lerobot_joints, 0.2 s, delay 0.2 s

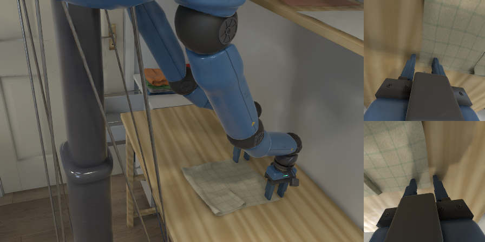R joints -18 26 41 0 -68 -69, 521 -72 793, -2 0 -100, 100 -6 -2, 43. L joints -8 21 48 0 -71 -83, 522 155 793, -2 0 -100, -100 0 2, 43. Torso joints 822. Base. Camera -234 -774 1665, 38 76 -52, 91 -41 7
{"right_j1.pos": -17.9, "right_j2.pos": 26.0, "right_j3.pos": 40.7, "right_j4.pos": 0.5, "right_j5.pos": -68.0, "right_j6.pos": -69.0, "right_grip.pos": 46, "left_j1.pos": -7.6, "left_j2.pos": 21.3, "left_j3.pos": 48.3, "left_j4.pos": 0.4, "left_j5.pos": -70.8, "left_j6.pos": -82.7, "left_grip.pos": 46, "t1.pos": 821.5, "forward.pos": 0.0, "left.pos": 0.0, "turn_left.pos": 0.0}

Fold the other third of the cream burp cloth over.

{"right_j1.pos": -18.1, "right_j2.pos": 25.5, "right_j3.pos": 40.8, "right_j4.pos": 0.4, "right_j5.pos": -67.7, "right_j6.pos": -68.8, "right_grip.pos": 34, "left_j1.pos": -7.8, "left_j2.pos": 21.0, "left_j3.pos": 48.4, "left_j4.pos": 0.4, "left_j5.pos": -70.7, "left_j6.pos": -82.6, "left_grip.pos": 38, "t1.pos": 821.1, "forward.pos": 0.1, "left.pos": 0.1, "turn_left.pos": 0.0}
